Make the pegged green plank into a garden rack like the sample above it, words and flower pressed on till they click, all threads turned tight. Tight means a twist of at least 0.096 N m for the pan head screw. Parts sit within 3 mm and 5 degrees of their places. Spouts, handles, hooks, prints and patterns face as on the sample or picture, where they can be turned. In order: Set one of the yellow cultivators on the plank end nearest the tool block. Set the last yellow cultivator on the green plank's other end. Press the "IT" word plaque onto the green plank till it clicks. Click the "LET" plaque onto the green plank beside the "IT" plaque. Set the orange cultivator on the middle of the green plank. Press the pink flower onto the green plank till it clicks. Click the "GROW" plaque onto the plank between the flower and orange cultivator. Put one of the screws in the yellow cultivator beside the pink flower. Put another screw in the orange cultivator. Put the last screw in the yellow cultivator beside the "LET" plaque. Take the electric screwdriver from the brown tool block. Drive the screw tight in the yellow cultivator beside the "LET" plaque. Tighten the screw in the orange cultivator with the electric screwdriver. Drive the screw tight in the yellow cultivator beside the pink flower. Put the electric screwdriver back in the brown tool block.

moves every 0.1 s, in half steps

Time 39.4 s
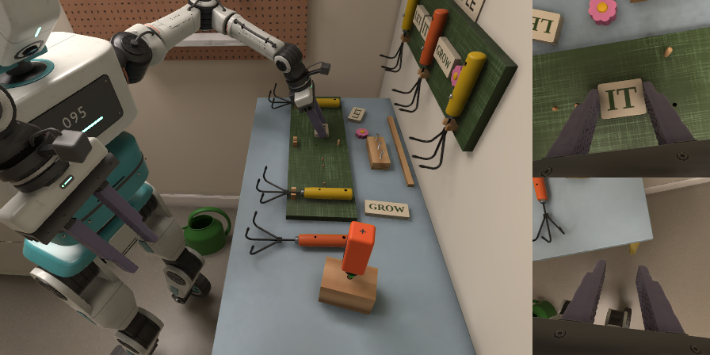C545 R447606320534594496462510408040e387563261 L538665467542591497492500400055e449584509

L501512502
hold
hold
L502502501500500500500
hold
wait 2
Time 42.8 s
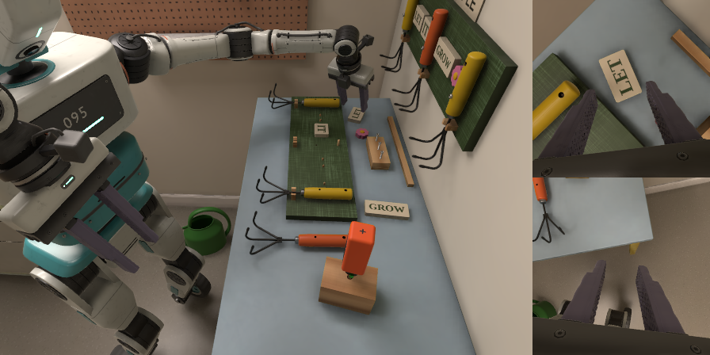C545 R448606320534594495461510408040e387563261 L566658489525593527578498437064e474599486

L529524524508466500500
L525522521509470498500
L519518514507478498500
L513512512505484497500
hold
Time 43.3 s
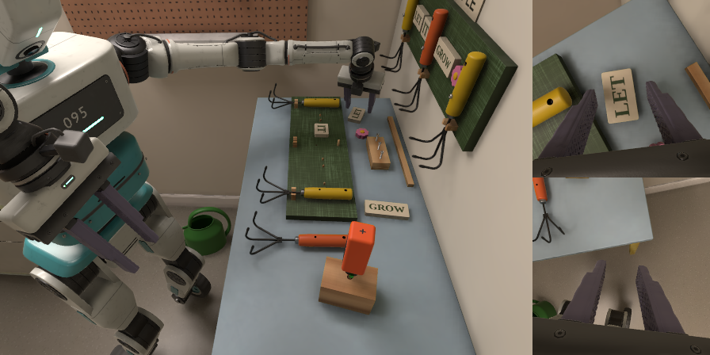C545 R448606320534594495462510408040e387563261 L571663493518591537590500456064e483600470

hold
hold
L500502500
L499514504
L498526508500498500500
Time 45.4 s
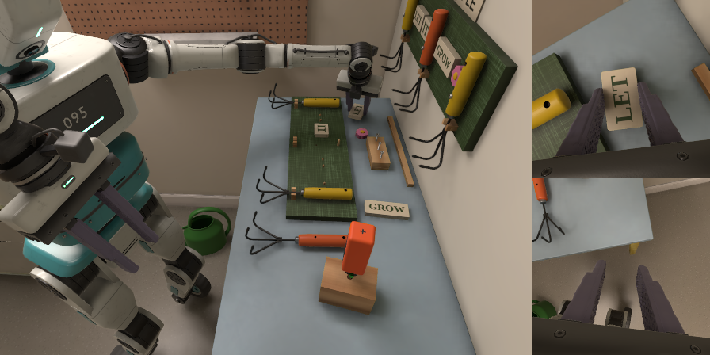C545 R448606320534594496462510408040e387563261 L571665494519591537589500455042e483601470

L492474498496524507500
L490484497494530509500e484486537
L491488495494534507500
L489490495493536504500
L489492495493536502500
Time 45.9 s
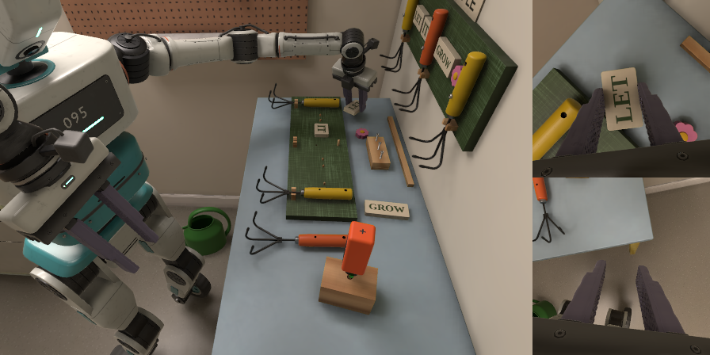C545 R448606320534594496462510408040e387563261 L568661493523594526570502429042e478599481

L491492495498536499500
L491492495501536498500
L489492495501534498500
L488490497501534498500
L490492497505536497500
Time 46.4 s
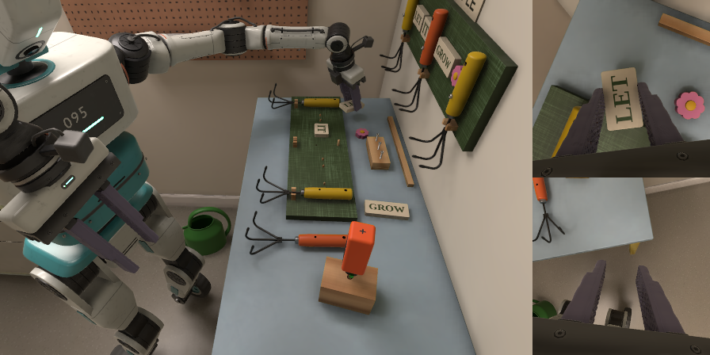C545 R448606320534594496462510408040e387563261 L565658492533593517542502409042e470598492

L490494499507536496500
L488492499509534496500
L488492499511532497500
L488494499513532497500
L488494499515532498500
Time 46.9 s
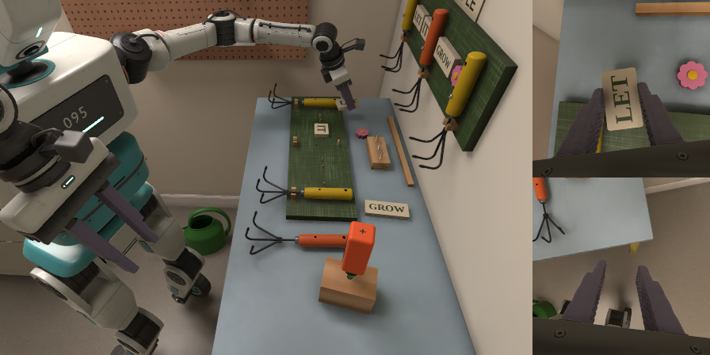C545 R448606320534594496462510408040e387563261 L562657492541590515511512401042e462595500

L488494499515532500500
L486496498514532502500
L486496498516532502500
L486496498516532502500
L484496500515532506500
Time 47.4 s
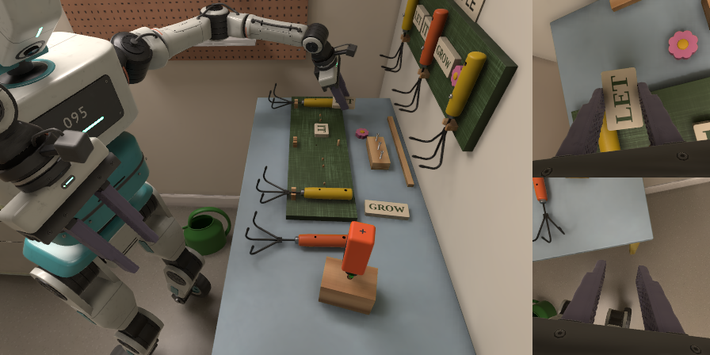C545 R448606320534594496462510408040e387563261 L558655491544588515480526406042e457591504

L484498500514532508500
L484498500514530510500
L484498498511530511500
L485498496509532513500
L482500497509532513500
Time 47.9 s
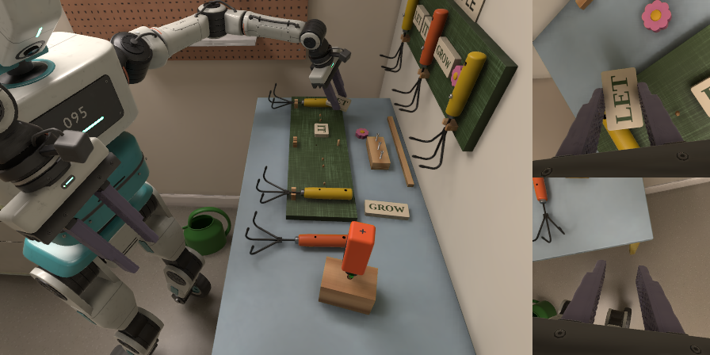C545 R448606320534594496462510408040e387563261 L553655491539591512449532420042e455590505

L482502497505532514500
L482502497502532515500
L483502495500532516500
L483502495498532516500
L483502495494532515500
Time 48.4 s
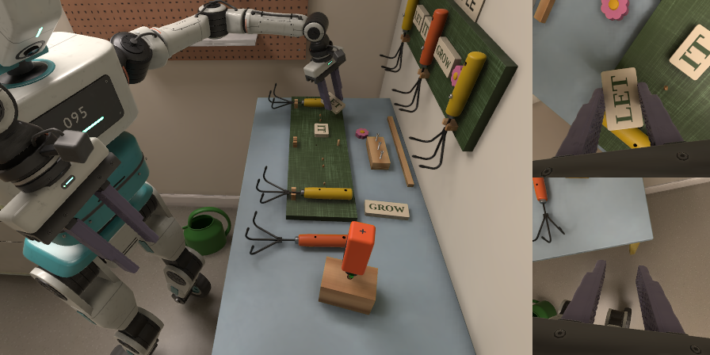C545 R448606320534594496462510408040e387563261 L548656490528596502423523441042e456590505

L483502493492532514500
L483502493490532514500
L483504493488532513500
L483504493487532511500
L483504493487532509500
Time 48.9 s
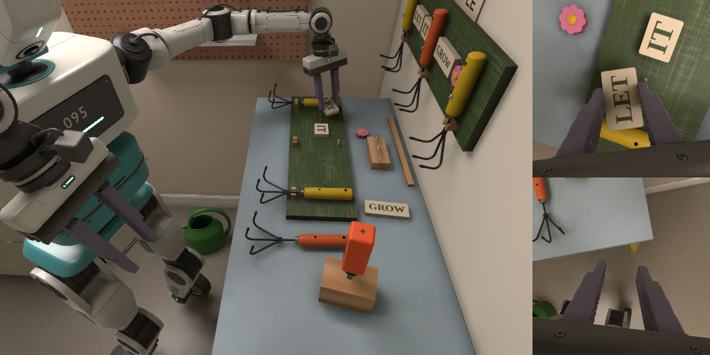C545 R448606320534594496462510408040e387563261 L543656488514598484406508466042e459592503

L483504493485530508500
L483504493483530508500
L485504494482530505500
L486504492482530504500
L487504494483530502500
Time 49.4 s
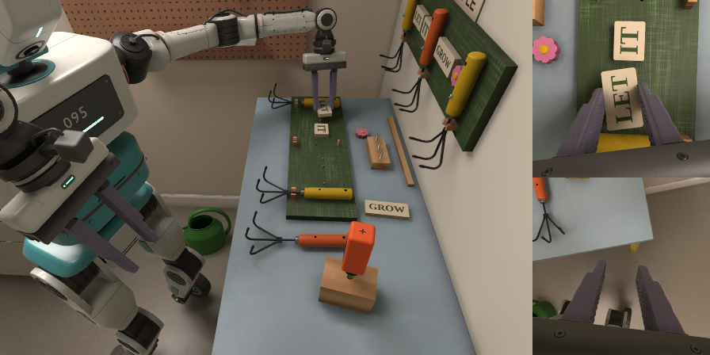C545 R448606320534594496462510408040e387563261 L539657486501594465400499494042e463595499

L486506496484528500500
L490514497488520499500
L494518498494512498500
L498514499
hold
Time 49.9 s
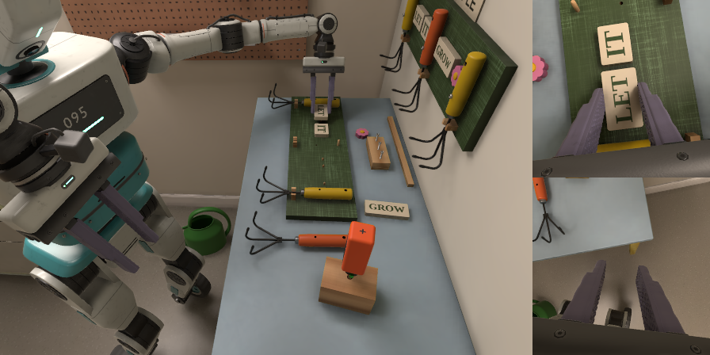C545 R448606320534594496462510408040e387563261 L537661485497591458400500508042e466597496

L500500500500500500500
hold
L500500500
L501502498
L501506496500502500500
L501514496
L501518498
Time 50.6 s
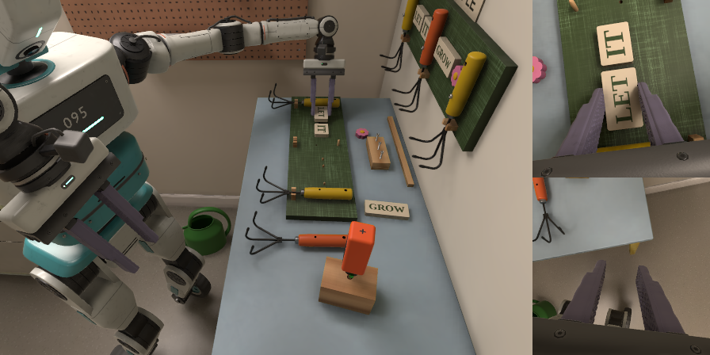C545 R448606320534594496462510408040e387563261 L537663484496591458400500509042e467598495

L498520499e502500501
L498520499
L500512500
L500508500
hold
hold
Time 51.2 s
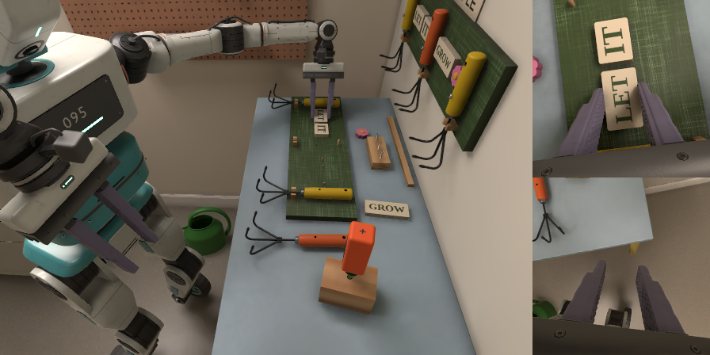C545 R448606320534594496462510408040e387563261 L537665485497591458400500509042e467598495

L500502500
hold
hold
hold
L500500500
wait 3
L500500500500500500510
hold
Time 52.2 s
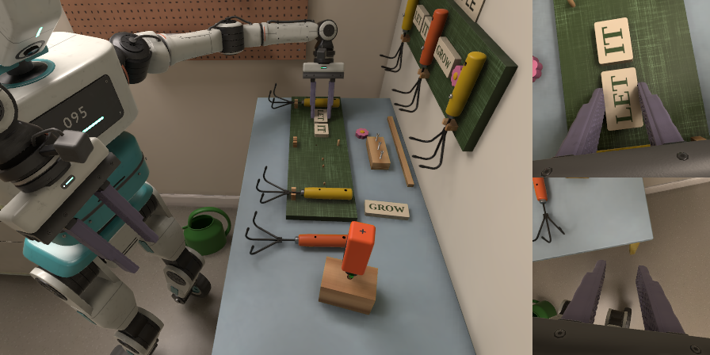C545 R448606320534594496462510408040e387563261 L537665485496591458400500509042e467598495

hold
hold
L500496500
L500484500
L501466498502500501500
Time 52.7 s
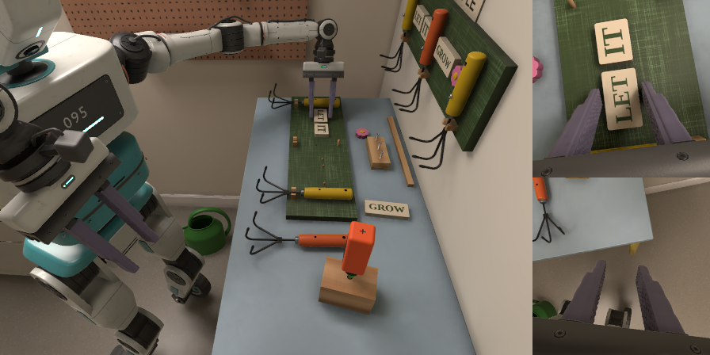C545 R448606320534594496462510408040e387563261 L537664485496591458400500509052e467598495

L499442489503502497500
L498430477506508493500
L495450459510514486500
L494478440516520479500
L491492435518522478500
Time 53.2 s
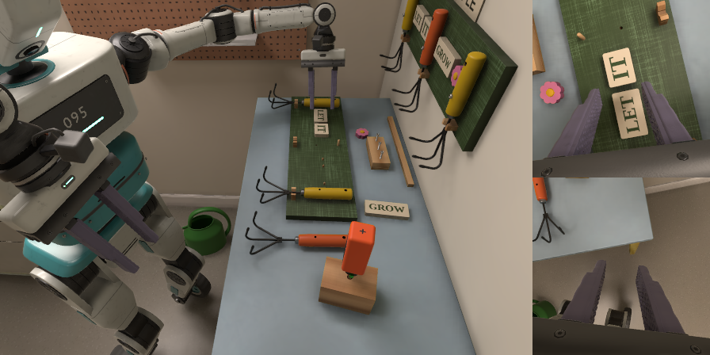C545 R448606320534594496462510408040e387563261 L536651476502594467402509519052e460592502

L493496434518520478500
L493498434518520478500
L493496434518522478500
L494496432518524480500
L493498428518524480500
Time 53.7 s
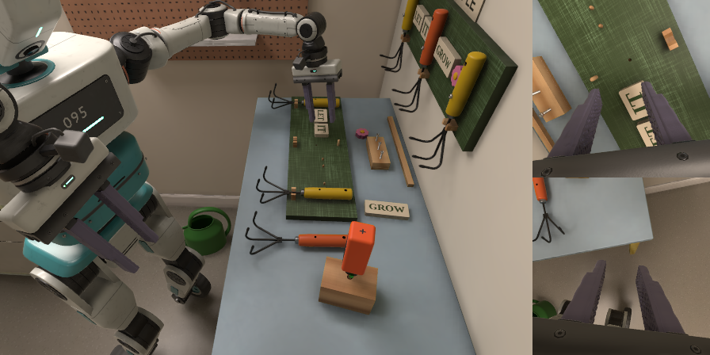C545 R448606320534594495461510408040e387563261 L535650457517597484412523542052e457590504

L492498423516524479500
L490498416515528483500
L489500410514530485500
L488502406511530489500e539522463
L486502401508534492500
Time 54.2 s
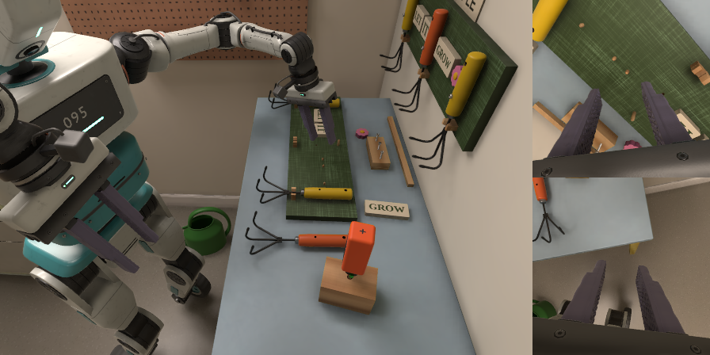C545 R448606320534594495461509408040e387563261 L532650433530595491431528567052e465596497

L483500396508536494500
L481504395507536498500
L483506396504536499500
L483506396506534502500
L480508397507534504500
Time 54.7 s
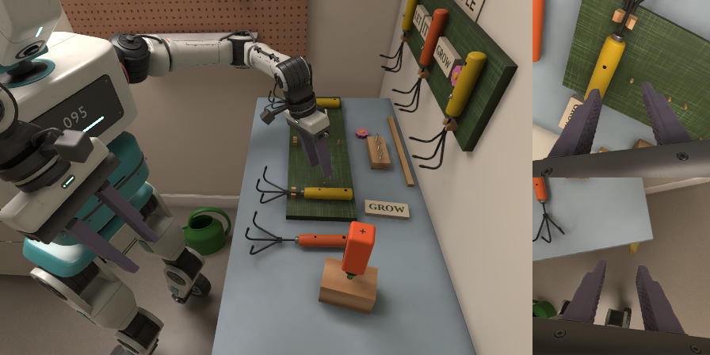C545 R448606320534594495461509408040e387563261 L528651404528595488459523588052e478603479

L480510399509534505500
L483510404512534503500
L484512407514534502500
L483516410516532502500
L484520415518528501500
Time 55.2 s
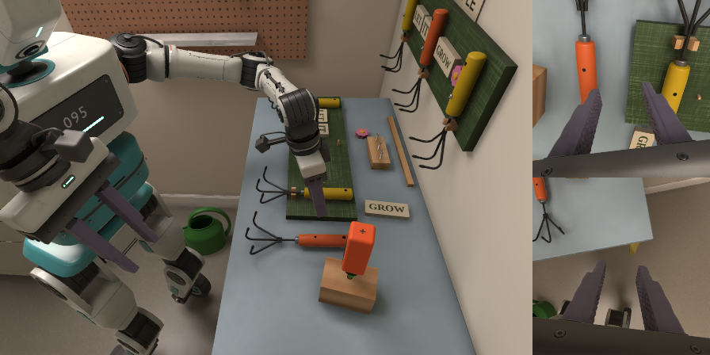C545 R448606320534594495461509408040e387563261 L523654377521598492489510599052e488605452

L487520426517526498500
L491522448511520499500
L496520470507514498500
L498512485
hold
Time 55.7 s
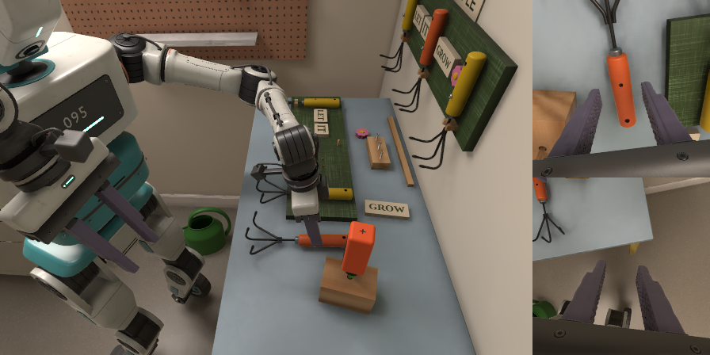C545 R448606320534594495462510408040e387563261 L521659364521598500506499600052e488605436

hold
L499500502500500500500
L498502501
L489508501
L481518503
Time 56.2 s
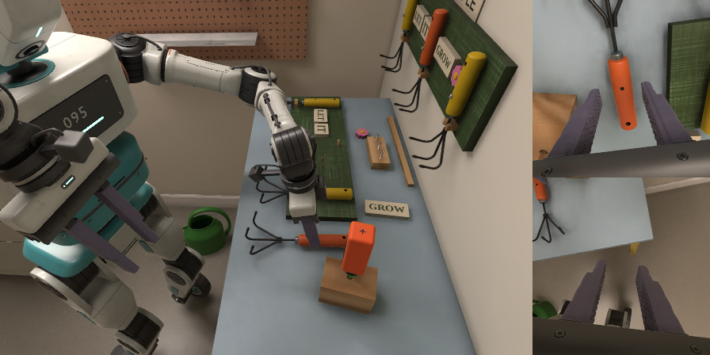C545 R448606320534594496462510408040e387563261 L519660364521598499506499600052e488606437

L474534503
L476544504e496514514
L487542503e496514507
L498530501498498501460
L498516499498498501460
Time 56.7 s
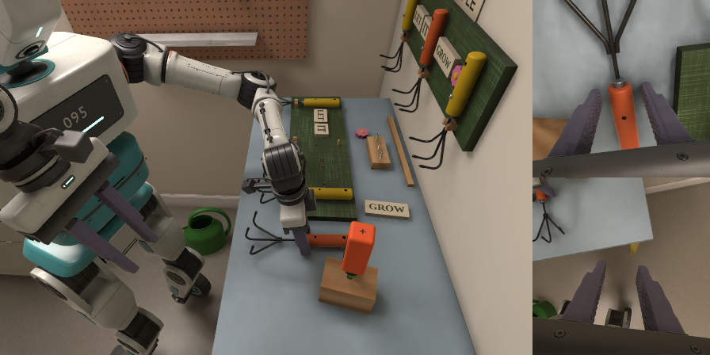C545 R448606320534594496462510408040e387563261 L515670365520598499505500600052e487610439

L500506500500500500460
hold
L500500500500500500463
hold
hold
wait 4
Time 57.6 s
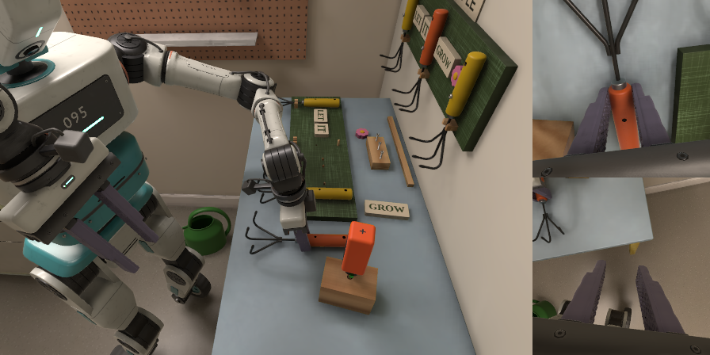C545 R448606320534594496462510408040e387563261 L515671365521598499505500600028e487611439

L500480500
L501458502
L502432509
L501414519499502498500
L505404535497502497500
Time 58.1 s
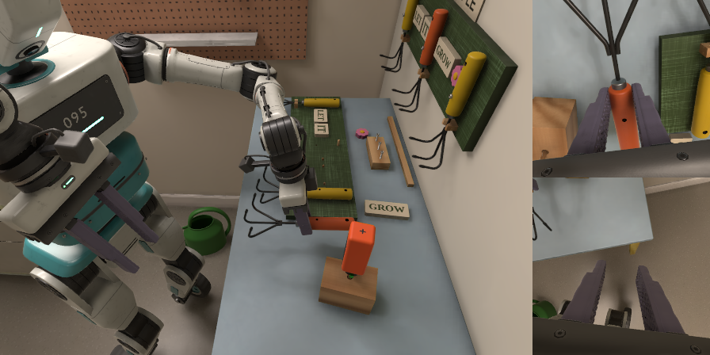C545 R448606320534594496462510408040e387563261 L515654368522598498506501600028e489605441

L508406548497500497500
L510416561497500497500e505450559
L511426573499502498500e499446570
L510436584e491458578
L511448590501500498500e484460583
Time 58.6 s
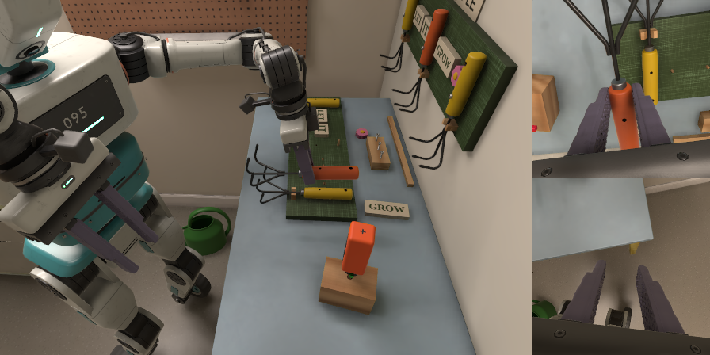C545 R448606320534594496462510408040e387563261 L518633388524597495507504600028e489593459

L513460597e474468586
L514470601502500499500e469476583
L513484603
L513496605504500499500
L515504606
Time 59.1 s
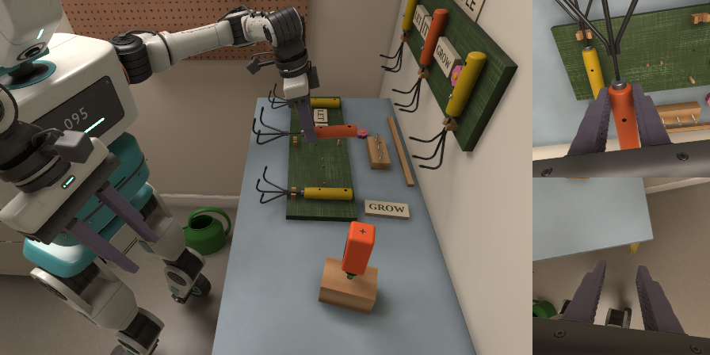C545 R448606320534594496462510408040e387563261 L521628417525597497507502600028e479587482

L513518603504500501500
L512530601503500503500
L512542594503500503500
L510558586503500503500
L508570577501500502500
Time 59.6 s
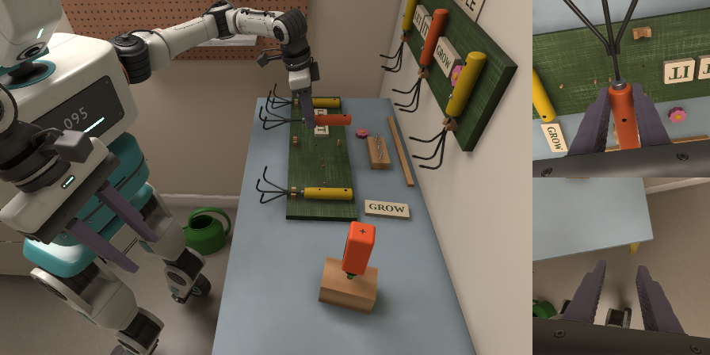C545 R448606320534594496462510408040e387563261 L524640443522597499507500600028e463588499

L506578560501500502500
L504580545501500502500
L503566526
L503546513500500500500
L501522504
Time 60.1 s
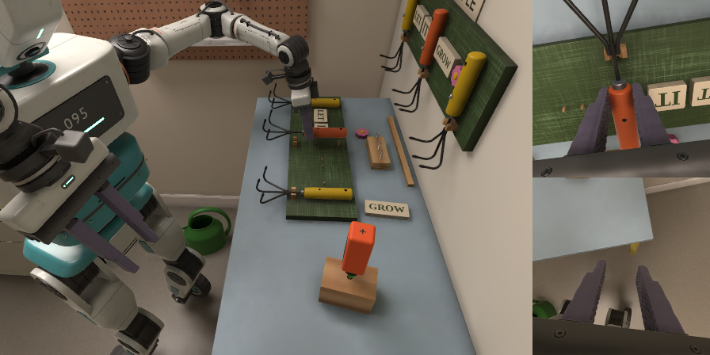C545 R448606320534594496462510408040e387563261 L525658452520598499508499600028e457589504

hold
hold
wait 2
L498504499498500499500
L498510499
L498514499
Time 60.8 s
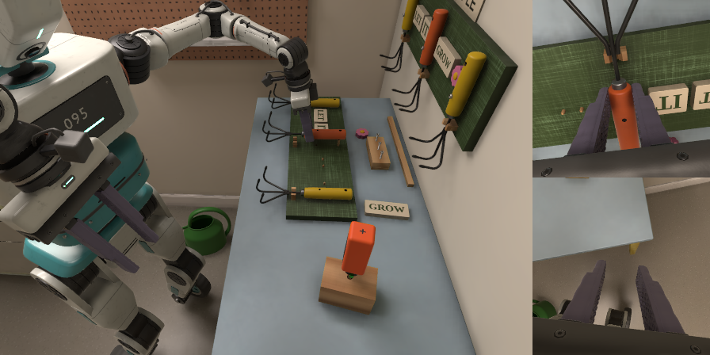C545 R448606320534594496462510408040e387563261 L525659452521598498508500600028e457589505

L500518500
L500522500
L500522500
L500520500
L500518500
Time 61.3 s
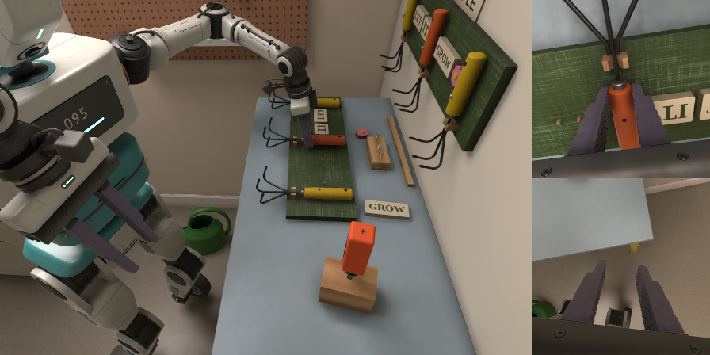C545 R448606320534594496462510408040e387563261 L525665452521598498508500600028e457590504

L498510499
hold
L500504500
hold
L500500500
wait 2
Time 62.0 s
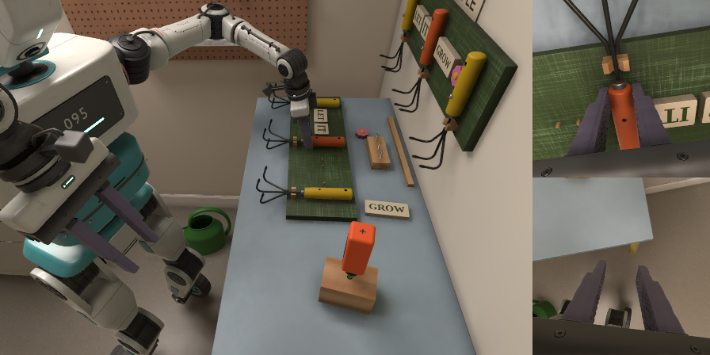C545 R448606320534594496462510408040e387563261 L525666452521598498508500600028e457590504

hold
L500500500500500500514
hold
hold
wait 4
L500488500
